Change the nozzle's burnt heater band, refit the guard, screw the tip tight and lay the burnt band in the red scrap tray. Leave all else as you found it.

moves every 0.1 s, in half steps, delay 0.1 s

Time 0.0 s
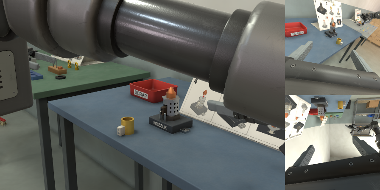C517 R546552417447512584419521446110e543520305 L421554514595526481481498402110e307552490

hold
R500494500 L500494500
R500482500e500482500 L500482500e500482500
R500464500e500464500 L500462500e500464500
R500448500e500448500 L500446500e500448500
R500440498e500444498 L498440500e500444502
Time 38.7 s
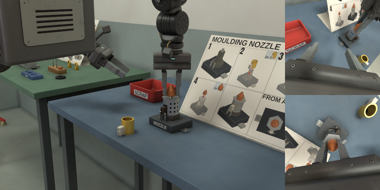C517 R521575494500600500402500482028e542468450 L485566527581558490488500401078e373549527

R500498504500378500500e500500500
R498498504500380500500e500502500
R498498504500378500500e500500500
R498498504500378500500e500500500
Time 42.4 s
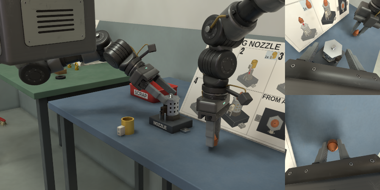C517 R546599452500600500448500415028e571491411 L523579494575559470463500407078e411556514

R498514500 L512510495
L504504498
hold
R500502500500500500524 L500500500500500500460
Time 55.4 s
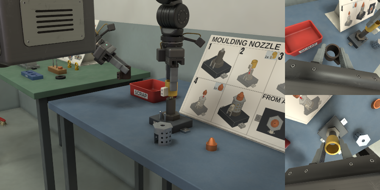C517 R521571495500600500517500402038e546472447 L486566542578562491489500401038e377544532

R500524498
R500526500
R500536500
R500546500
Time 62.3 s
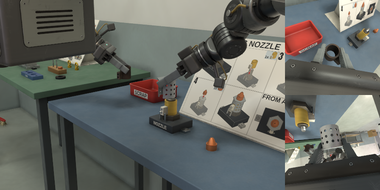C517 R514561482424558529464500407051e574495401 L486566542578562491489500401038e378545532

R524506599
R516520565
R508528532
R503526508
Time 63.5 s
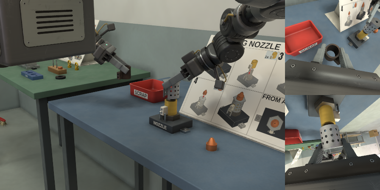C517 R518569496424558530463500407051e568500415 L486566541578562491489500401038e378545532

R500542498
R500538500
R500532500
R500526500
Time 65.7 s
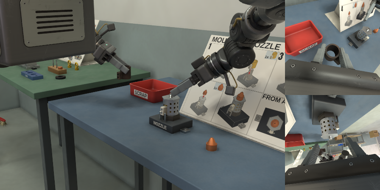C517 R528568489428563529460497408078e572495408 L486566541578562491489500401038e378545532

R550522399438540444500
R553536386438548438500
R556540380444554434500
R556540382450554433474
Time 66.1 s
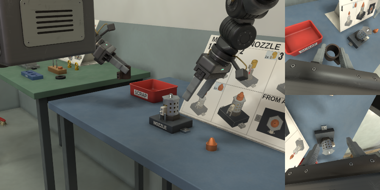C517 R539574466470594513428486432078e575484402 L486566542578562491489500401038e378545532

R550544399460550438500
R539550421473540450500e488498539
R523556452484524469500
R512552475493510484500
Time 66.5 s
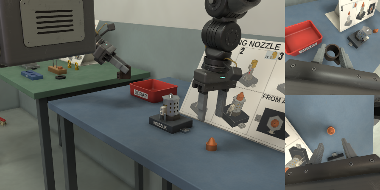C517 R545584453499600500412499452052e574483407 L486566542578562491489500401038e378545532

R503536492
hold
hold
hold
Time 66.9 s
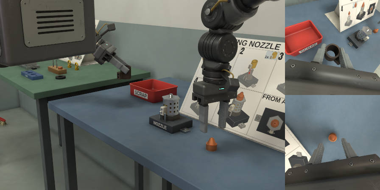C517 R546587452500600500412500452052e573486408 L486566541578562491489500401038e378545532

R498500500
hold
R500504498500500500494
R500518500
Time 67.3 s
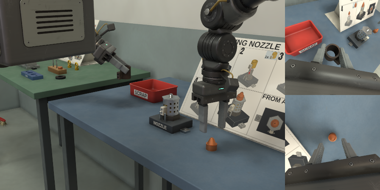C517 R546587452500600500412500452052e573486408 L486566542578562491489500401038e378545532

R500534500
R500552500
R500560500
R500552500
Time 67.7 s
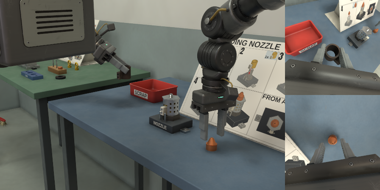C517 R546596452500600500412500452046e572492409 L486566542578562491489500401038e378545532

R500538500
R500520500
hold
hold
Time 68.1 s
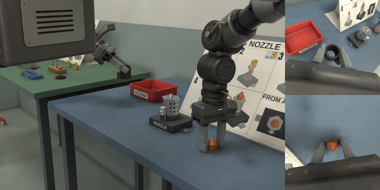C517 R546601452500600500412500452046e571496410 L486566541578562491489500401038e378545532

R500498498500500500460
R500498498500500500460
R500500500500500500460
R500500500500500500470
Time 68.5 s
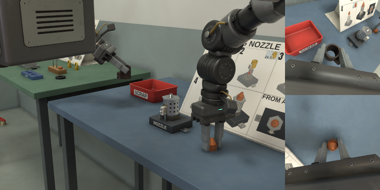C517 R546601452500600500412500452029e571496409 L486566541578562491489500401038e378545532

hold
hold
R500478500
R500452500
R498414502
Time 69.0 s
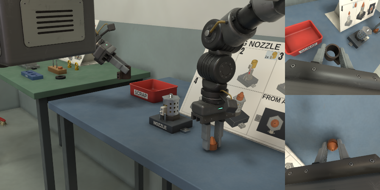C517 R546597452500600500412500452028e572493409 L486566542578562491489500401038e378545532

R496386504
R489370519500498500500e501408508 Le500498500
R478376537498490500500e490406529
R468408556498460500500
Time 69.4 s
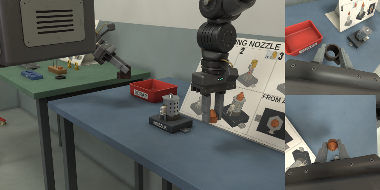C517 R544575455500600501413501450028e573478409 L486566541578562491489500401038e377544532

R458446569498428500500
R451476585500406500500
R444492598500402500500
R439500608500400500500
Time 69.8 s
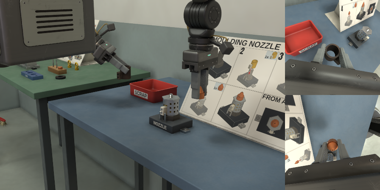C517 R535568470500600500450500413028e565472424 L486566541578562491489500401038e377544532

R437504610500402500500
R441504604502404500500
R448506590502414500500
R464514562502440500500
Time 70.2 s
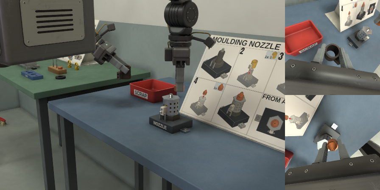C517 R524569490500600500510500400028e551471442 L486566542578562491489500401038e378544532

R478524535502470500500
R491522515502490500500
hold
hold
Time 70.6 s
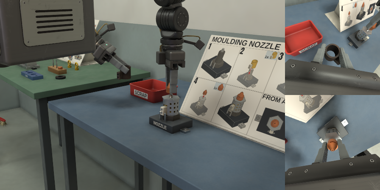C517 R521573495500600500524500403028e546474447 L486566542578562491489500401038e377544532

hold
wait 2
R502504500
R502510500498500500500
R500514498
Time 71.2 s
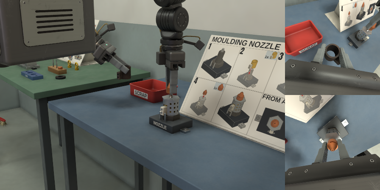C517 R522574495500600500524500403028e546474447 L486566541578562491489500401038e377544532

R498512500
R498508500
R500504500
hold
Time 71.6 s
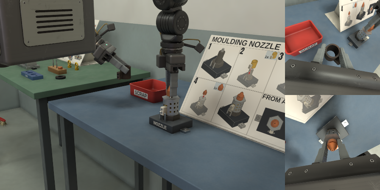C517 R521575495500600500524500403028e546476448 L486566541578562491489500401038e377544532

hold
R500502500500546500500
R500502500500594500500
R500502500500626500500
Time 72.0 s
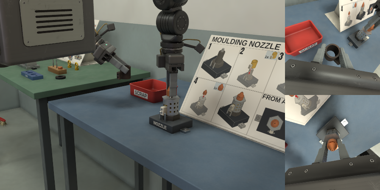C517 R521575495500600500487500401028e546477447 L486566541578562491489500401038e377544532

R500502500500628500500e508526493 Le498500500
R500502500500630500500
R500502500500630500500e504510498
R500502500500630500500e502506498
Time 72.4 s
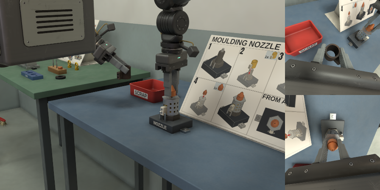C517 R521575495500600500424500435028e548482446 L486566541578562491489500401038e377544532

R500502500500628500500e500498500
R500502502500628500500e500504500 Le500496500
R500502502500630500500e500500502
R500502502500628500500e500502500
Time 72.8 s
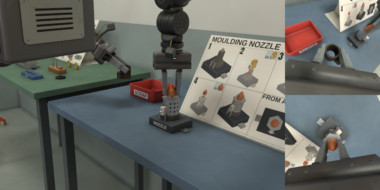C517 R521575495500600500401500513028e548482446 L486566541578562491489500401038e377544532

R500502502500628500500e500500500
R502502502500628500500e500496500
R502502502500628500500e500500500
R502502502500628500500e500500500
